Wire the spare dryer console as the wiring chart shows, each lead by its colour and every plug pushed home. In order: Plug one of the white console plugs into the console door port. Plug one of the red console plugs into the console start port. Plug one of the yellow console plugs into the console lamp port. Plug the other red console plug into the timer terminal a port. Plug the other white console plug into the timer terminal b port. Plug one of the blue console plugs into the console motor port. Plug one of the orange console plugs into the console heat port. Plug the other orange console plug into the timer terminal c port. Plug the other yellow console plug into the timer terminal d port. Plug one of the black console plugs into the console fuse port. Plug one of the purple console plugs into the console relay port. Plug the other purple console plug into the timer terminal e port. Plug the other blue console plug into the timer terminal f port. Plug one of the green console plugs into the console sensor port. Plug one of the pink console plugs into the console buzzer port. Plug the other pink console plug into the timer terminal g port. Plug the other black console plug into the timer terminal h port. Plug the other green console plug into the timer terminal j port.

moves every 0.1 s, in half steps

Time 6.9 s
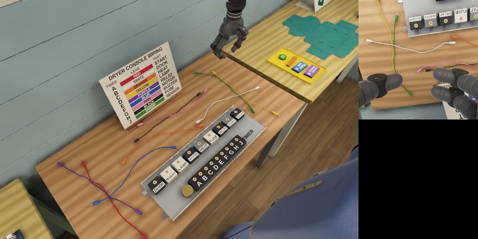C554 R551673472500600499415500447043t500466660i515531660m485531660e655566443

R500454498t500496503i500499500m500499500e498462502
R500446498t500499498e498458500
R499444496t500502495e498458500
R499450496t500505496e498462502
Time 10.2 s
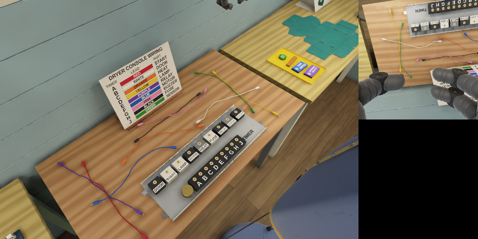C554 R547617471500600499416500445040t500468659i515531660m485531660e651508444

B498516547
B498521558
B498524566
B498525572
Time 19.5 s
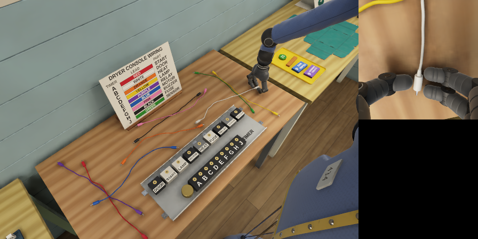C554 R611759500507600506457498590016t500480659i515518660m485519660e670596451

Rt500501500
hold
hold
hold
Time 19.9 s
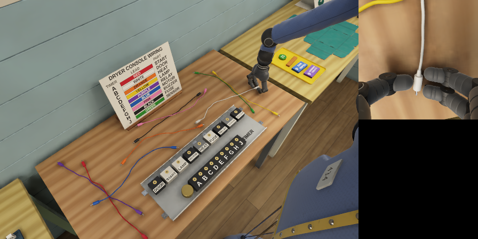C554 R611759500507600506457498590015t500481659i515518660m485518660e670596451

hold
Rt500499500i500502501m500501500
R497496496t500498500i500504501m500502500
R493496495498504502500
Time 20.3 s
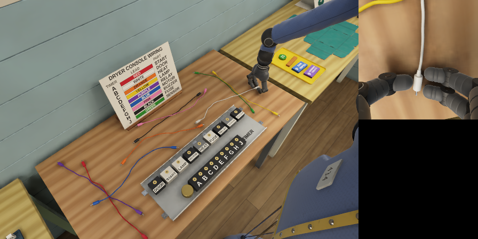C554 R610759499507600506457498590016t500480659i515519660m485519660e669596451

R491496494498506502500
R491496494498506502500
R491496494498504502500
R495500497
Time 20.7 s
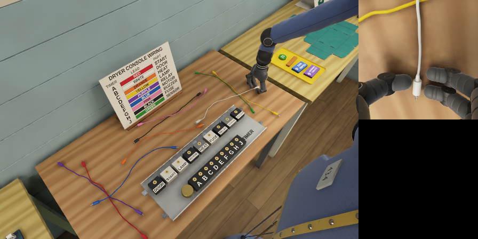C554 R608759499505600504461498592019t500479659i515521660m485520660e669595451

R500502498
R502496498
Ri500501501
hold
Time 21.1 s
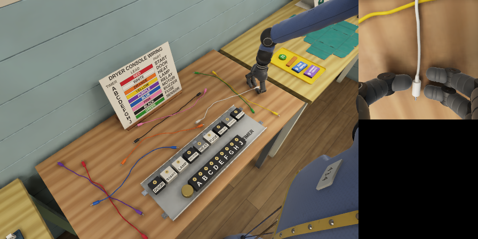C554 R608759499505600504461498592019t500479659i515521660m485520660e669595451

hold
Ri500500501
hold
R499496496t500502500i500499501m500498500
R499496494t500505500i500495500m500495500
R499494494i500494500m500495500
Rt500504500i500494500m500495500
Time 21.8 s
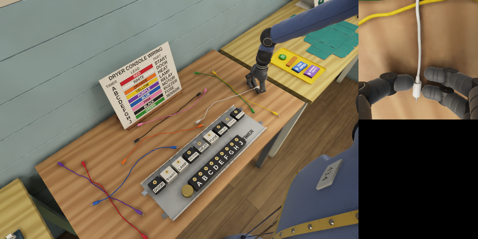C554 R608759498505600504461498592011t500483659i515517661m485516660e669595451

Rt500503500i500494500m500495500
Rt500503500i500494500m500495500
Rt500498500i500494500m500500499
Ri500494499m500501499
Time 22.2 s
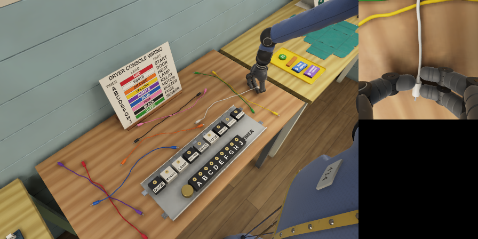C554 R608759498505600504461498592005t500484659i515511661m485513661e669595451

Ri500494499
Ri500494499
Rt500502499i500499499m500499500
Rt500504498i500499498m500497499
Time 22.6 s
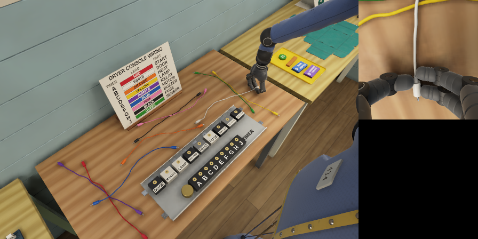C554 R608759498505600504461498592005t500482659i515506661m485514660e669595451

hold
hold
R503496495t500503499
hold
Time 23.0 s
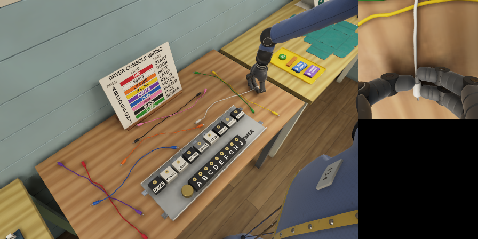C554 R608759498505600504461498592004t500484658i515506660m485514660e669595451

Ri500498499
Rt500503499
hold
R500492498
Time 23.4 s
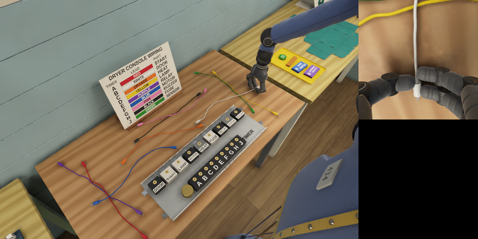C554 R608759498505600504461498592003t500484658i515507660m485514660e669595451

R500476498t500503499m500497499
R501454496
R503426495498500500500
R498406488494498501500
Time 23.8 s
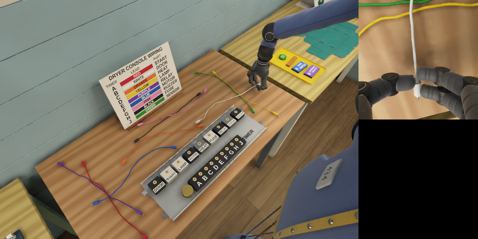C554 R608750498505600504461498592003t500484658i515507660m485514661e677596447

R480394473488494502500m500496498
R457402452484492503500
R432432428482490504500
R416466411481490506500
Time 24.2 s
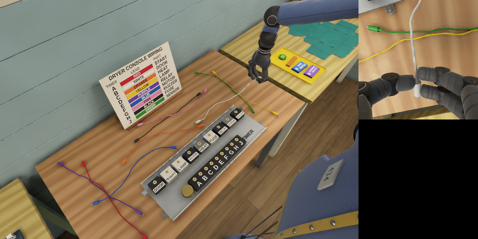C554 R600732489501600495456505590003t500484658i515507660m485514661e682597444

R411484404477490507500
R412490402475488507500t500504498
R412490402475486509500i500497498
R412492402474486511500i500496498m500495498
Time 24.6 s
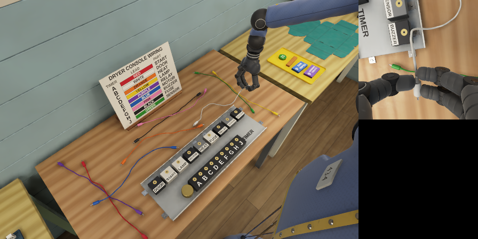C554 R581729469498598479448516584003t500485658i515507660m485514661e672594450

R413490403472488514500t500505498
R413490403472486514500i500496498m500494497
R413488403471486516500t500506497i500496498e441506522
R415490403471486516500e441510522
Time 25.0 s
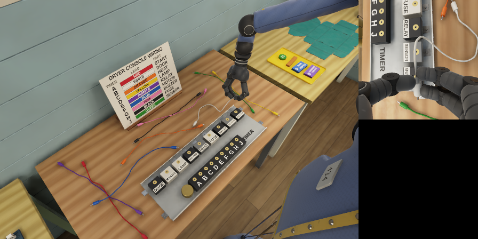C554 R563727449492592461438526574003t500485658i515506660m485514661e661593455

R417490405471486518500e443508520
R413488405471486520500e437506521
R414488407469488521500e437512519
R416490407469488521500e434516518
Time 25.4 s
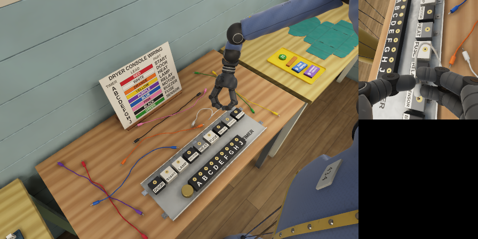C554 R544725429486580442428532561002t500485658i515506660m485514661e648595459

R418492407471488520500e432518516
R416490407472490522500e433520514
R416490409472490524500e433524512
R418492411472490524500
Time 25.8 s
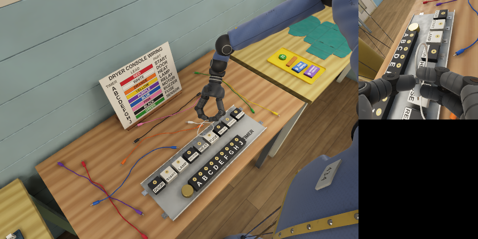C554 R527723410481565426418531548003t500485658i515506660m485514661e634598462

R418494411472492524500
R418494409472494522500
R418494409474494522500e433548500
R416494411476496523500e430552498
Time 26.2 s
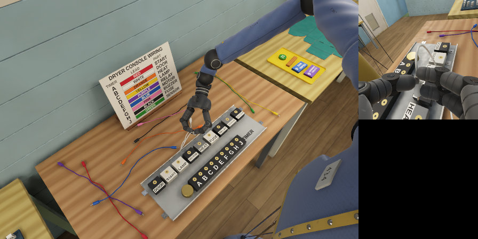C554 R509722392478546414411527537003t500485658i515506660m485514661e619607463

R416496411476496523500e433558493
R418496409478498521500e432568489
R418498409478498521500e436570485
R416496409480498520500e432576479
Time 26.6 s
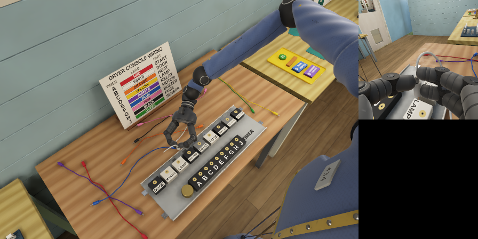C554 R491721373475529407407518530003t500485658i515506660m485514661e604619461

R416498409481500518500e432578475
R416502409483500518500e433576471
R418516411485502515500e427584464
R426532419486502513500e430588457
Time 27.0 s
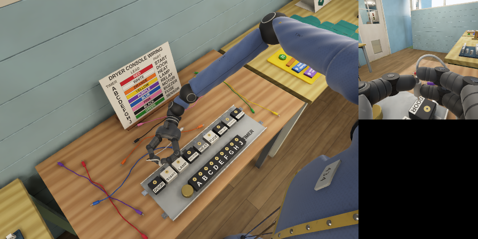C554 R473722355474514404404510527003t500485658i515506660m485514661e588635455

R449560441490502510500e442582457
R472576465493502506500e457572460
R489568484e474552471
R498546492
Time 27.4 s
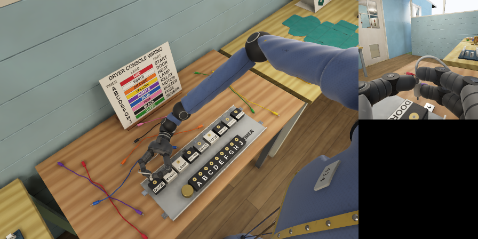C554 R466735347474507404404508527003t500485658i515506660m485514661e578648447

R501522496
hold
hold
R511500502
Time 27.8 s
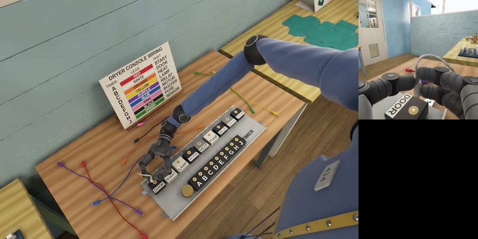C554 R466738347473507404404508527003t500485658i515506660m485514661e577650446

R520504506
R516504507
R506500501
hold
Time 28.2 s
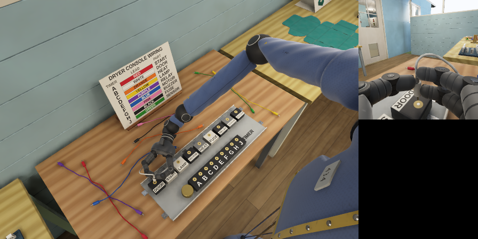C554 R468739349473507404404508528003t500485658i515506660m485514661e579650447

hold
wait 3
R502500498
hold
hold
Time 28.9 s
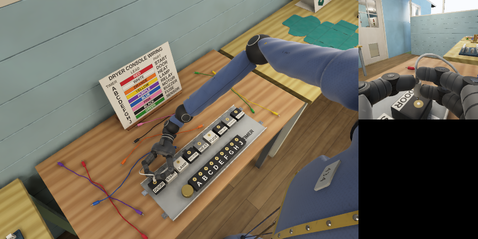C554 R468740349473507404404508527003t500485658i515506660m485514661e579650447

R500496498
hold
R500498498
R500502500
R500504500
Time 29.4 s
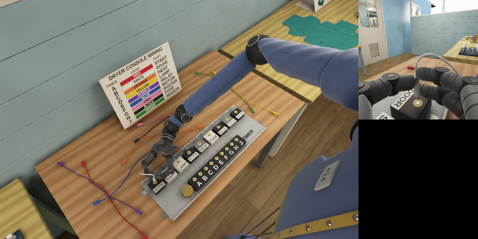C554 R468740349473508404404508527003t500485658i515506660m485514661e579650447

R502506498
R501506496
R501506494
R501504494
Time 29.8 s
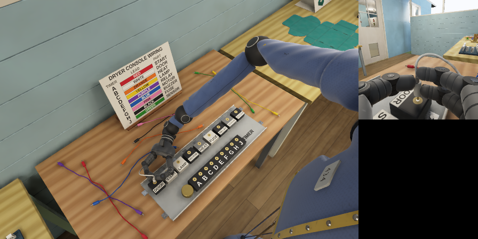C554 R468742348473507404404508527003t500485658i515506660m485514661e578651446

R501504496
R502506498
R502506500
R502506500
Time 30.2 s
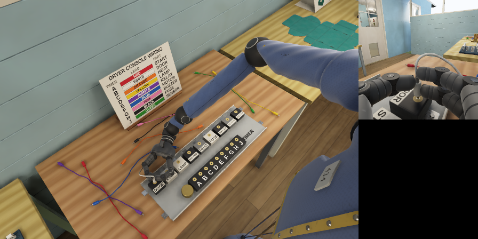C554 R468743348473507404404507527003t500485658i515506660m485514661e578652446

hold
hold
hold
hold
R502502498t500509495i500493496m500491495
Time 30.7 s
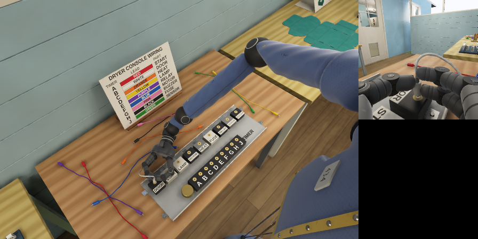C554 R468744349473507404404507527003t500485658i515506660m485514661e578652445

R500506498t500513493i500490494m500488494
R500510498i500490494m500488493
R502512498t500513492i500490494
R502514498m500488493
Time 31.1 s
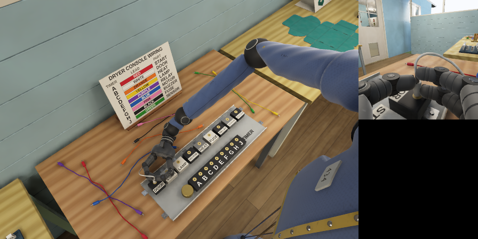C554 R468745348473507404404507527002t500485658i515505660m485514661e578653445

R502516498
R502512498i500490494
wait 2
R502512500
hold
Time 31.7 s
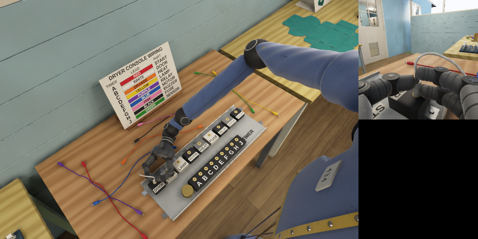C554 R468745348473507404404507527002t500485658i515505660m485513661e577654444

R502514500
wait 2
R502508500t500511493i500493495m500490494
R502504500t500500499i500506498m500501497
R502500500t500488501i500518500m500510499
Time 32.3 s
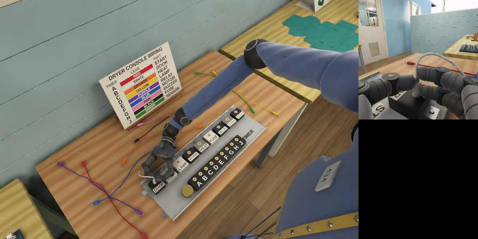C554 R468746348473508404404508527005t500484658i515509659m485514659e577654445

R502496500t500483500i500523500m500511499
Rt500484501m500515501
Rt500492500i500511501m500511501
Rt500498500
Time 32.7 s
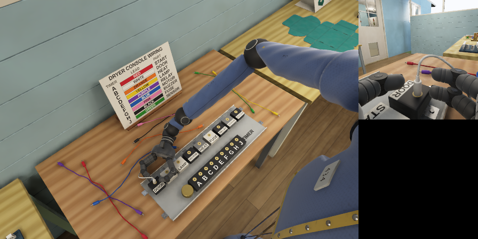C554 R468745349473508404404508527039t500468659i515530660m485529660e578653445

Ri500502500m500502500
R502496502
R508492519
R516480538502500502500e513476516
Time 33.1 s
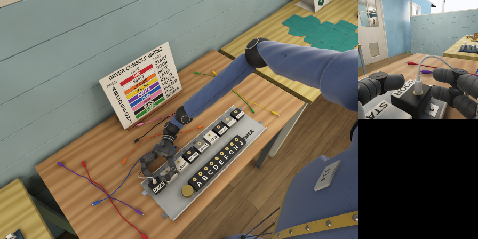C554 R469744351473508404404507528040t500468659i515531660m485531660e579653445

R520452549507500503500e525446532
R520422547513500503500e533424542
R502394530524498507500e541416543
R480384510535496509500e527424533
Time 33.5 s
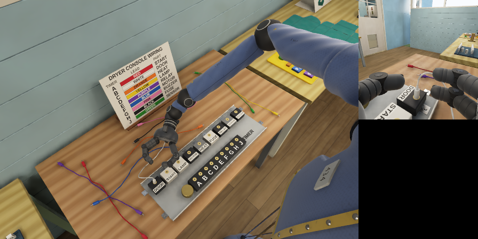C554 R471727360472519406404500528040t500468659i515531660m485530660e586638454

R437408503543494512500e481436518
R400442502548492515500e421438504
R376472503554488513500
R371488506558486513500
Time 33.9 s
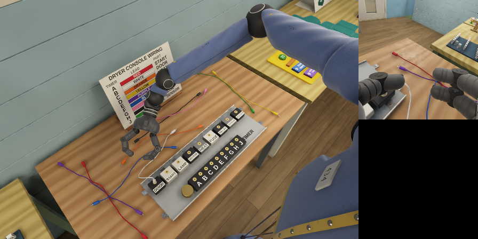C554 R450718362475548416403482518040t500468659i515531660m485530660e574624455

R373496506560484512500
R375498507562480512500
R375498507566478511500e346438436
R375498507565478509500e349474421
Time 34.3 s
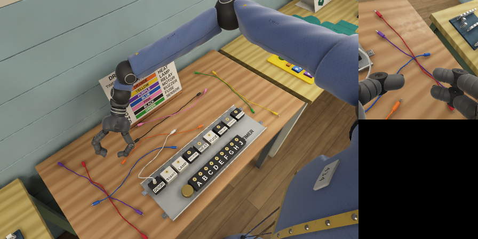C554 R423719365480578441405470493040t500468659i515531660m485530660e543609446

R383500506560476504500e356498407
R387502507555476501500e362506395
R397508505549478500500e374508391
R407516505545480499500e376494384
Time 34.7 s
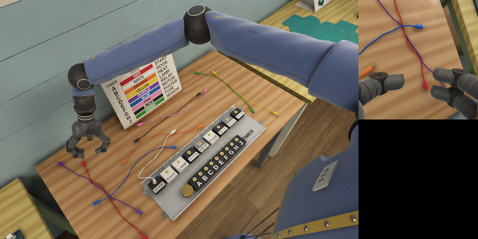C554 R399721368487594469409476466040t500468659i515531660m485530660e515609425

R415526505540482498500e381482377
R427554503538482498500
R445586503538482496500
R464604501536484495500
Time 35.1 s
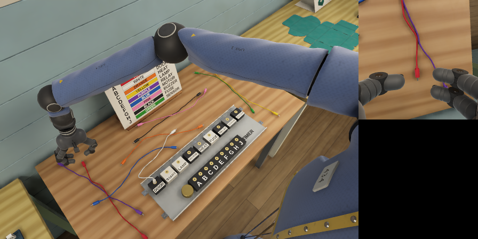C554 R385734370493599493414490449040t500468659i515531660m485530660e494608400

R480606500530486496500
R492594500520490498500
R496572501
R500542498504500501500
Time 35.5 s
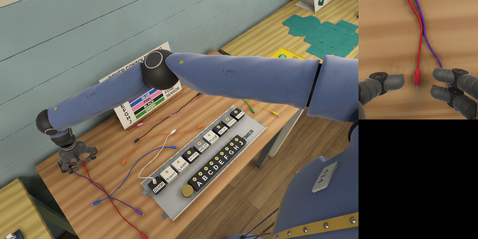C554 R382752371495600504417498444040t500468659i515531660m485530660e486619383

R503518495
R503502495
hold
Rt500503500i500499500m500499500
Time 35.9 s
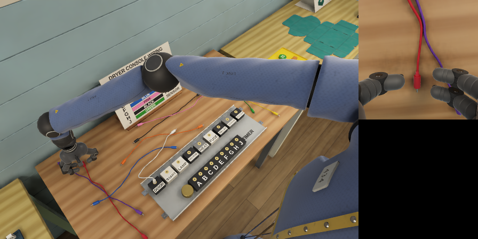C554 R382753371495600504417498444040t500468659i515531660m485530660e485621381

R502502498500498502500t500511500i500490500m500490500
R502506500500496502500t500512500i500488500m500488500
R502508500502496500500t500503500i500496500m500497500
R500508498502496500500t500500498i500499499m500499499
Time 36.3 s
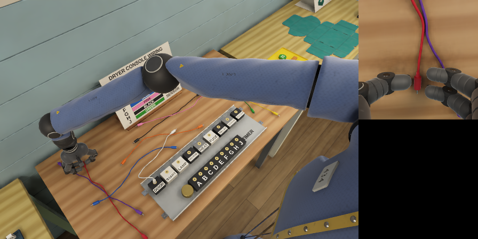C554 R382755371494600505419498442023t500477659i515522660m485522660e485621381

R499508496500496500500t500499500i500496500m500496500
R502508500t500502500m500495500
R504510499t500503501
R504510497t500503499i500498499m500498499
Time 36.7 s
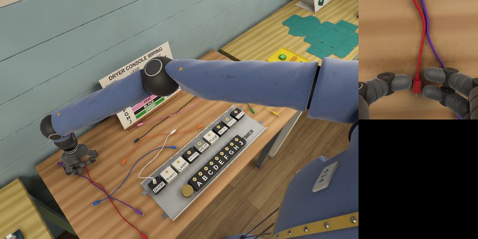C554 R382757371494600504420498441017t500479659i515518660m485518660e485623380

R504510497t500501500i500499500m500499500e494510479
R502508498t500501499i500498500m500498500
R501504496t500505497i500495498m500495498
R501504496t500501500i500501500m500500501
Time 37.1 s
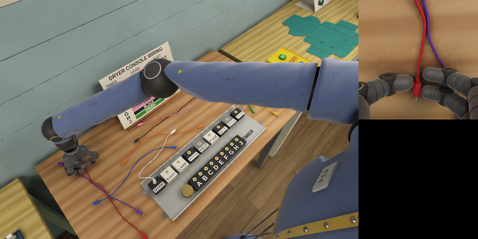C554 R382759371494600504420498441010t500482657i515515659m485515659e485624378

R504504497i500502501m500502501
R504504497t500498502
R502496498
Ri500502502
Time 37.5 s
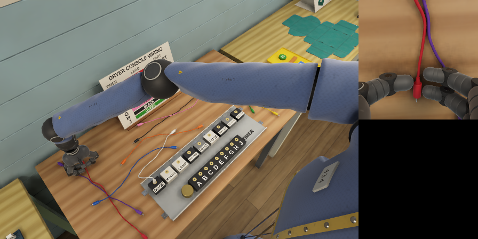C554 R382760371494600504420498441014t500481658i515517660m485518660e485624378

hold
Ri500502501
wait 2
Rt500504500i500497501m500496500
R502496498t500505500i500496501m500495500
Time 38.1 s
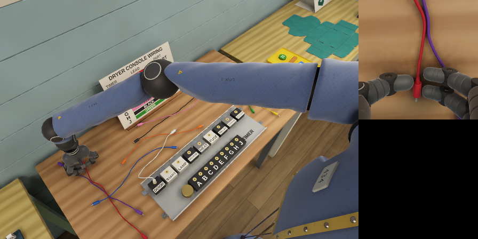C554 R382760371494600504420498441011t500483658i515516660m485516660e485624378

Rt500505500i500495500m500495500
Rt500504500i500495500m500498500
Rt500498500i500495500m500500499
Ri500495500
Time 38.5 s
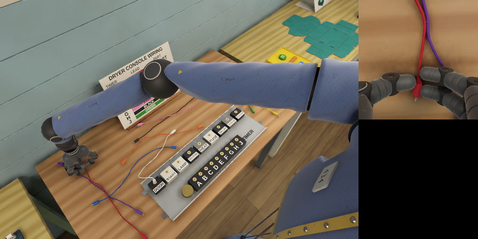C554 R382759371494600504420498441006t500484659i515511660m485514660e485624378

Ri500494500
Ri500495500
Ri500495500
Rt500502499i500499499m500499500
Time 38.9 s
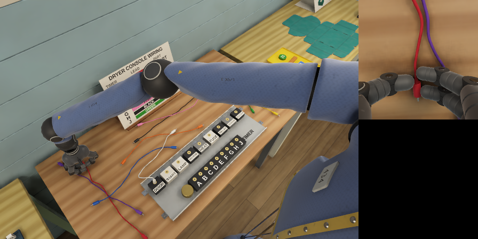C554 R382759371494600504420498441005t500482659i515506661m485514660e485624378

Rt500505498i500498498m500497499
Rt500507497i500497497m500496498
Rt500505498i500498498m500497499
Rt500502499i500499499m500498499
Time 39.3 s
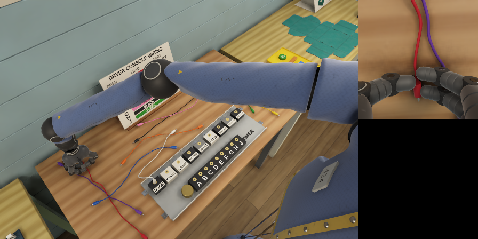C554 R382759371494600505420498441003t500485658i515506660m485514660e485624378

hold
hold
R505480495
R510458490
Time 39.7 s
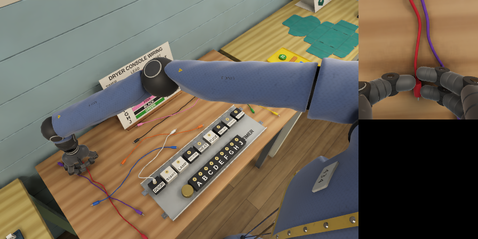C554 R382757371494600505420498441003t500484658i515506660m485514660e485623379

R515430485498502500500
R520406478492504502500
R523384475484508501500t500503499i500498499e527440570
R525370472474512501500m500497499e539440580
